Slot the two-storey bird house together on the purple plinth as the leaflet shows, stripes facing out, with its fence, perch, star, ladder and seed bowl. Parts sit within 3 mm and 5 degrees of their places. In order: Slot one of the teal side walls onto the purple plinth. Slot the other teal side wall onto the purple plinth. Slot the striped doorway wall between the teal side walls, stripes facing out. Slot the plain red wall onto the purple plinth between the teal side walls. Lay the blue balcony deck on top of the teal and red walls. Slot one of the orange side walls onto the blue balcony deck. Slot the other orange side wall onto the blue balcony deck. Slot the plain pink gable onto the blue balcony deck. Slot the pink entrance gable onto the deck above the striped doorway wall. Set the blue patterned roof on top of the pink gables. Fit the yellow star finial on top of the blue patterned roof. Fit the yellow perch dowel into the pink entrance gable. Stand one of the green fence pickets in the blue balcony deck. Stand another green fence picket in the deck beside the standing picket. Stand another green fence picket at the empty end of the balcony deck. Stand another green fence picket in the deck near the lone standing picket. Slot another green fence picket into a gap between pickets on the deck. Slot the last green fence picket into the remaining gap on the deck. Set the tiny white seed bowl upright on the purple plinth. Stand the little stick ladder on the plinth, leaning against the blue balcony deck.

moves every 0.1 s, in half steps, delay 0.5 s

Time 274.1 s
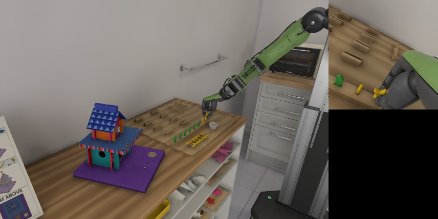C523 R559627530487599494426494566000t515538624i516557625m506543573r490540565e628571576

R500490500e500490500
R500476500e500476500
R500470500e500468498
R500476500e500474500
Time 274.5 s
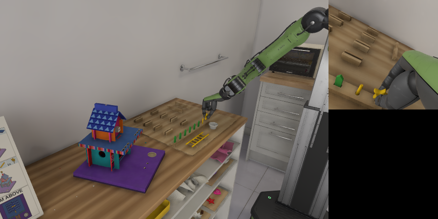C523 R559627530487599494426494566000t515538625i516557626m506544569r490541562e628571576

hold
R500498500
hold
hold
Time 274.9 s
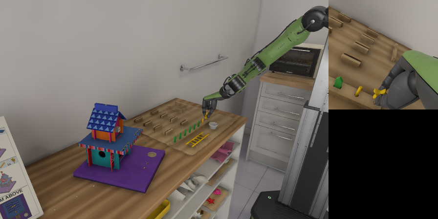C523 R558624530487599494426494566000t515538625i516557626m506543569r490541561e628569576

hold
R488478500506502499500
R474454499514504496500
R459432495518504496500
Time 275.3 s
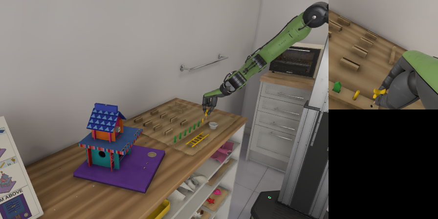C523 R558621530487599494426494566000t515538625i516557626m506543569r490541561e628566576

R451418492519504493500
R448412489517504492500
R448412487513502490500
R448412485507500493500
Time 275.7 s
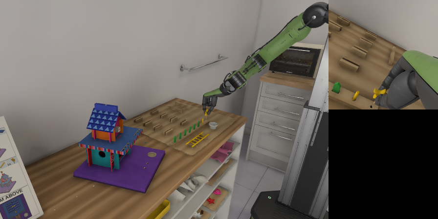C523 R558619530487599496426493567000t515538625i516557626m506543569r490541561e627565575

R449412483503498494500
R449414479501496492500
R446416477497492494500
R446418475496490497500
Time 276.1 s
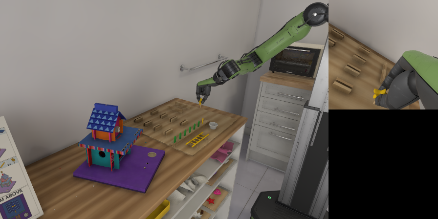C523 R548603529491599509427488568000t515538625i516557626m506544569r490541561e617562566

R446418475494488497500
R446418475492486497500
R444420475490484499500
R446420475490482503500
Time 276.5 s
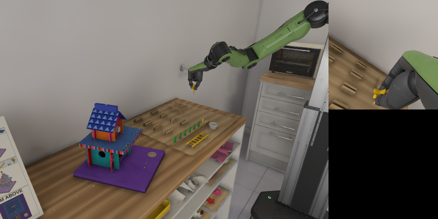C523 R537584525498599512426490566000t515538625i516557626m506543569r490541561e607555555

R446420475489482506500
R446418475489480506500
R448416475489480508500
R450416474489478511500
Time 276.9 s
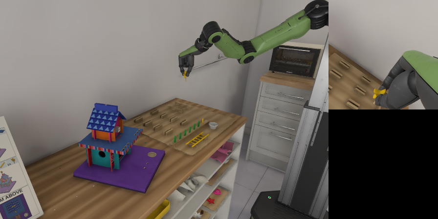C523 R525567519500600508420496560000t515538625i516557626m506543569r490541561e599546545

R452420476489478511500
R463438483493484511500
R476458487495490509500t502506498m500500499
R489478493
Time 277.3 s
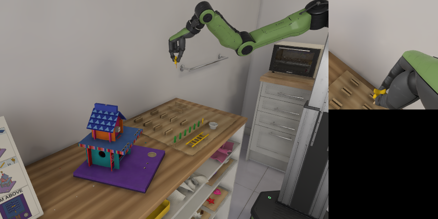C523 R513549513498600499413499549000t515538625i516557626m506543569r490541561e593535537

R496492497498498502500
hold
hold
hold
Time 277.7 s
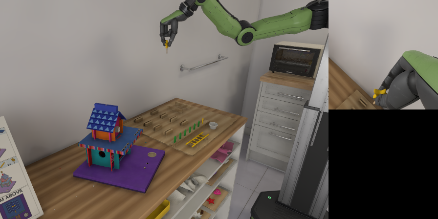C523 R503533508492599491407495535000t515538625i516557626m506543569r490541561e589523531

R502500500
B503500500
B510500500
B521500500
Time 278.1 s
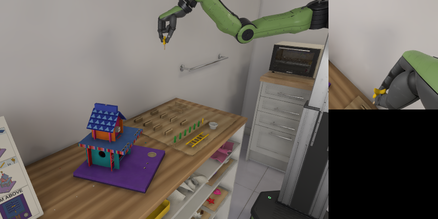C523 R501530507490599490406494533000t516538625i516557626m507544568r490541561e589521530

B532500500
B543500501
B551500501
B558500500
B563500500
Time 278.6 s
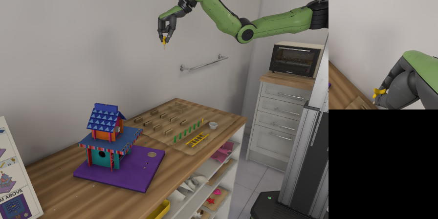C523 R501530507490599490406494533000t516538625i516557626m507544568r490541561e588521528

B566500500
Rt500506498 B567500500
B566500501
B563500501
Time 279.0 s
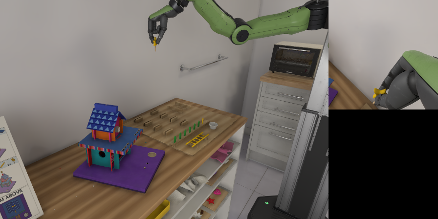C523 R490530492490599490406494533000t516538625i516557626m507544568r490541561e577521514

R502498502500500500500 B558500501
B552500500
B543500500
B534500500
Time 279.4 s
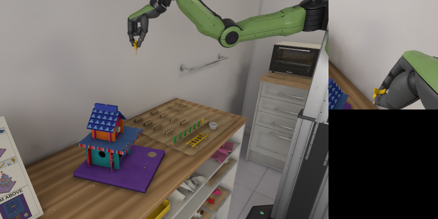C523 R473530469490599490406494533000t516538625i516557626m507544568r490541561e560521492

B523500500
B512500500
hold
hold
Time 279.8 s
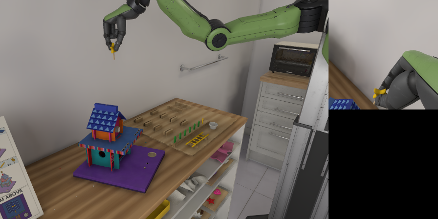C523 R458531448490599490406494533000t515538625i516557626m507544568r490541561e545521471

hold
hold
hold
hold
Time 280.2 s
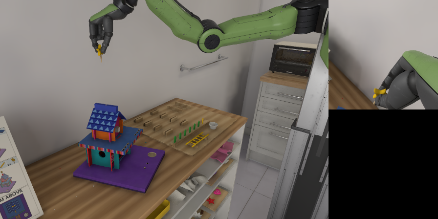C523 R451531439490599490406494533000t515538625i516557626m507544568r490541561e539521463

R502508500e500508500
R502520502e500522500
R502534502e500534500
R500544500e500544500
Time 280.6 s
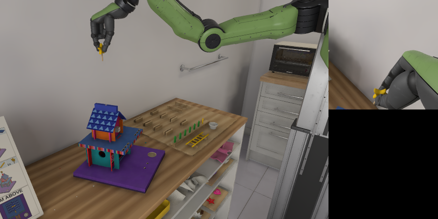C523 R452530440490599490406494533000t515538625i516557626m507544568r490541561e539521463

R498554500e500550502
R500552500e500550502
R502548500e500546500
R502546500e500546500
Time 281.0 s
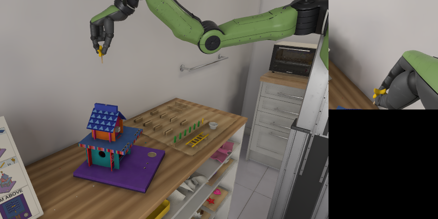C523 R452532440490599490406494533000t515538625i516557626m507544568r490541561e539523463

R502546500e500546500
R502546500e500546500
R500544500e500544500
R500544500e500544500
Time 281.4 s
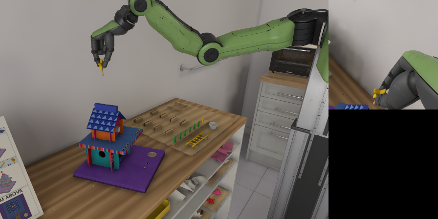C523 R451543440490599490406494533000t515538625i516557626m507544568r490541561e539533463

R502544500e500544500
R502540500e500542500
R502530500e498536500
R500516500e498520500
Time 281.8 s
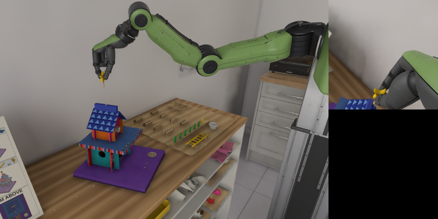C523 R451553440490599490406494533000t515538625i516557626m507544568r490541561e539543463

hold
hold
R502500500
hold
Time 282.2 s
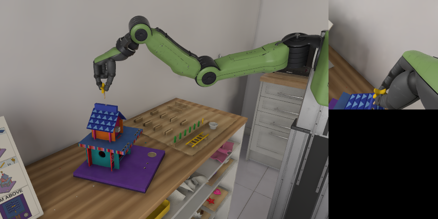C523 R451563440490599490406494533000t515538625i516557626m507544568r490541561e539553463

hold
R503494508502500500500
R504488514504498501500
R503490510
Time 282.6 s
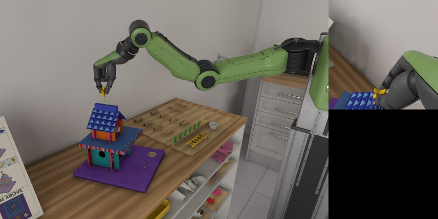C523 R451565440490599490406494533000t515538625i516557626m507544568r490541561e539556463

R503496504
hold
hold
R498494500
R498490500498500500500
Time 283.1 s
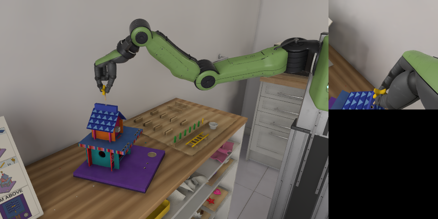C523 R452564442490599491406493532000t515538625i516557626m507544568r490541561e539556464

R500492500
hold
hold
hold
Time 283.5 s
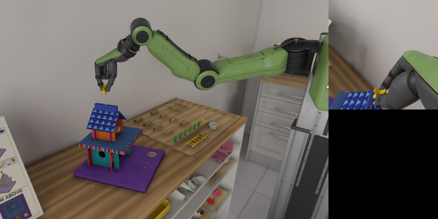C523 R452563442490599492406493532000t515538625i516557626m507544568r490541561e539556464

R500504500e500506500
R500518500e500518500
R500532500e500532500
R500538500e500540500
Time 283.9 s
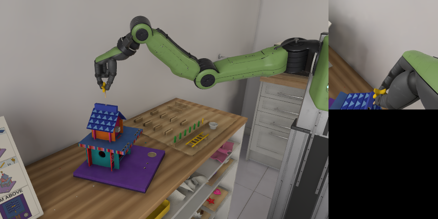C523 R452562442490599491406493532000t515538625i516557626m507544568r490541561e538555464

R500530500e500534500
R502514500e500518500
hold
hold
hold
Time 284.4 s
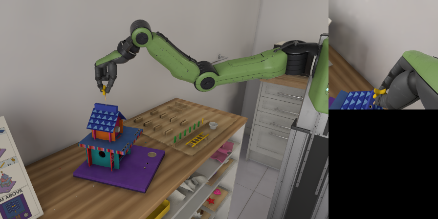C523 R452566442489599491406493532000t515538625i516557626m507544568r490541561e538558464

hold
hold
R500510500e500510500
R500518500t500505499i501494498e500520500
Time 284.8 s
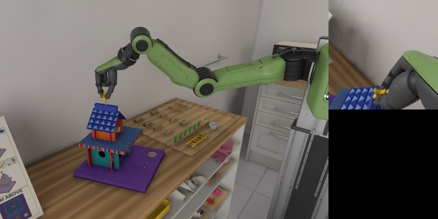C523 R452570442489599491406493532000t515538625i516557626m507544568r490541561e538563464

R500518498e500520500
R500508498e500512498
hold
hold
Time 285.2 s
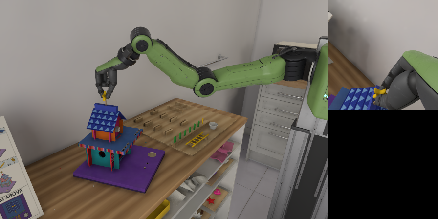C523 R452570442489599491406493532000t515538625i516557626m507544568r490541561e538563464

hold
hold
R500502500t500503499i500498499
Rt500499500i500501500
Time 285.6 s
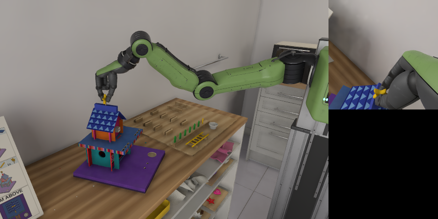C523 R452573442489599491406493532000t515538625i516556625m507544568r490541561e538566464

Rt500498500i500502500
Rt500497500i500503500
Rt500496500i499504500
Rt500491500i499508500m500500502r500500502
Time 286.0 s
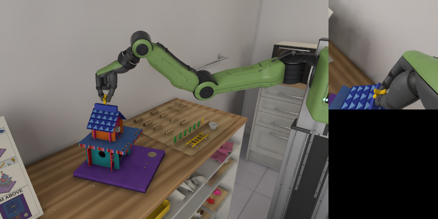C523 R452573442489599491406493532000t515538625i516556625m507544568r490541561e538566464

Rt500493500i499505500r500499503
Rt500496499m500500502r500499504
Rm500500502
Rm500500502r500500502
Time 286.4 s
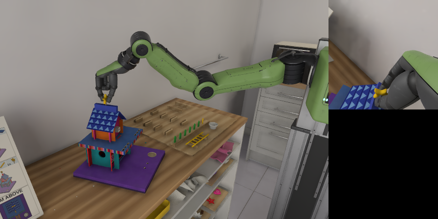C523 R452573442490599491406493532001t515535625i516558625m507544568r490541561e538566464

Rm500500502
Rm500500502
Rm500500502
hold
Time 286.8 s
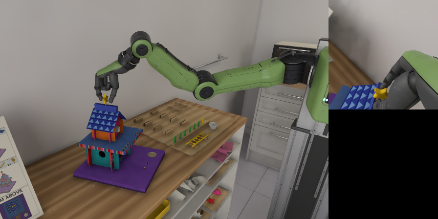C523 R452573442490599491406493532011t514528625i515565625m507544570r490541564e538566464

hold
R500496500
R500484500e500484500
R500468500e500468500
R500454500e500456500
R502446498e500452498
R500442498e498448498
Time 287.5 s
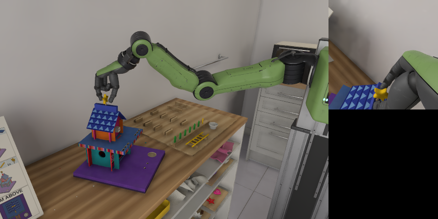C523 R452573442489599491406493532011t515528624i515565625m507543574r490541566e538566464

R500448498e500452498
R500454500e500456500
R500454500e500456500
R500454500e500456500
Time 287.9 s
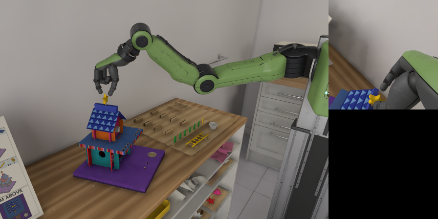C523 R452565442489599491406493532011t515528624i515565625m507543574r490541566e538560464

R500456498e500456500
R500466498e502462500
R500482498
hold
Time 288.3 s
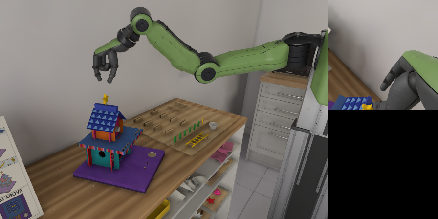C523 R452554442489599490405493532011t515528624i515565625m507543574r490541566e538549464

R500500500
hold
hold
hold
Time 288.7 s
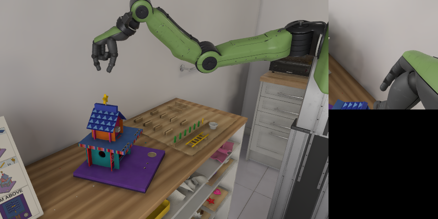C523 R452546442489599491406493532011t515528624i515565625m507543574r490541566e538539464

B498500500
B491500500
B480500500
B469500500
B460500500
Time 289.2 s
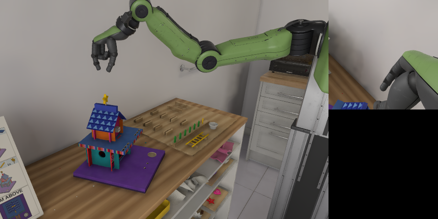C523 R452546442490599491405493532011t515528624i515565625m507543574r490541566e538539464

B452500500
B445500500
B439500500
B435500500
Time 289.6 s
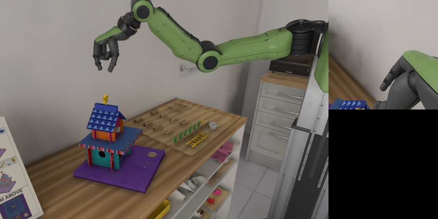C523 R453547444490599491405493532011t515528624i515565625m507543574r490541566e541539467

B432500500
B432500500
B432500500
B435500500
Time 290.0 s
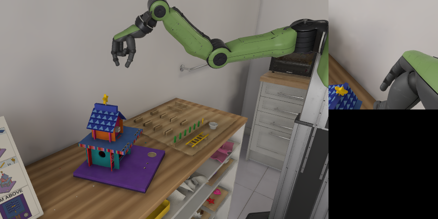C523 R466546461489599491406493532011t515528624i515565625m507543574r490541566e553539483

B440500500
B445500500
B453500500
B461500500
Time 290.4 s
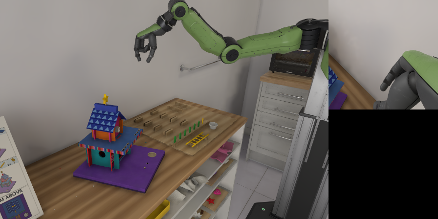C523 R484546485489599491406493532011t515528624i515565625m507543574r490541566e570539506

B470500500
B480500500
B491500500
hold
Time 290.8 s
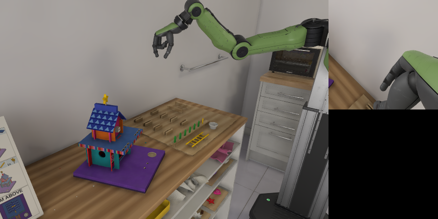C523 R499546506489599491406493532011t515528624i515565625m507543574r490541566e586539527

hold
hold
hold
hold
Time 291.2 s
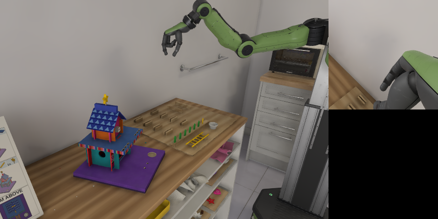C523 R508545517489599491406493532011t515528624i515565625m507543574r490541566e594539538

hold
hold
R501526496500506502500t500502500i500499500
R507554495499514506500i500497499
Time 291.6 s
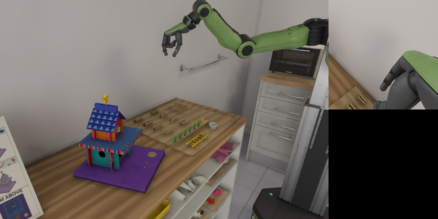C523 R507546516490599491405493532011t515528624i515565625m507543574r490541566e594539538

R515580492497518508500t501504499i501496499m500500498r500500498
R521594493495520511500t500501500i500499500m499500500r500499500
R527602494495520511500t500502500i500498500m500500498r500500499
R534602496493518511500m500500498r500500498
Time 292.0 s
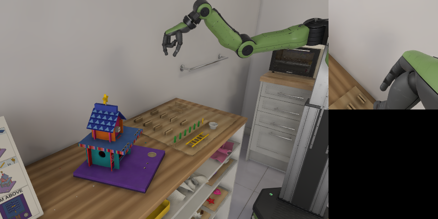C523 R508546517489599491406493532011t515528624i515565625m507543574r490541566e594539538

R540598499491514511500t500498500i499501500m500500501r500500501
R545594502491512509500t500499501
R551592503491512507500i500502501
R555590505489510506500
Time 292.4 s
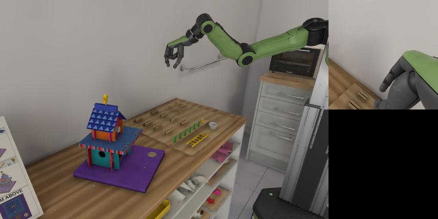C523 R510561515482598491411488544007t515531624i516562625m506543573r490540565e598552543

R559588506489510506500
R564582510488508504500
R568578511488508502500
R573576515486508502500
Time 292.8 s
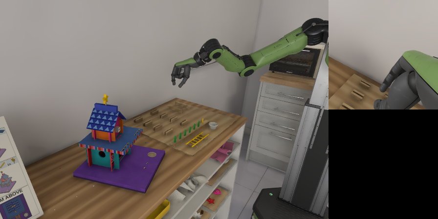C523 R518583516473596488418483554008t515530624i515563625m506543573r490540565e605567553

R577572516486506500500
R575566518488506498500
R560550514490506497500
R542532509492504497500
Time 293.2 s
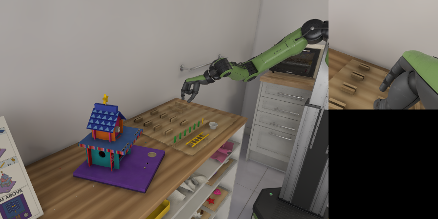C523 R531602517468593482423485561008t515531625i516563626m506543574r490540566e615576566

R520516501
hold
R500502498
hold
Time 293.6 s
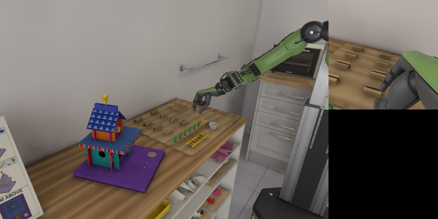C523 R547617522466591475426491567008t515531625i516563626m506543574r490540566e624580578

hold
R502508500e500510500
R502522500e500522500
R500530500e500530500
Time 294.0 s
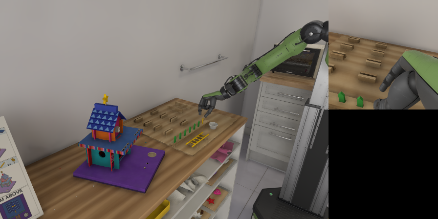C523 R552621523467590472427494568008t515531625i516563626m506543574r490540566e627581582

R500524500e500526500
hold
hold
R500498500
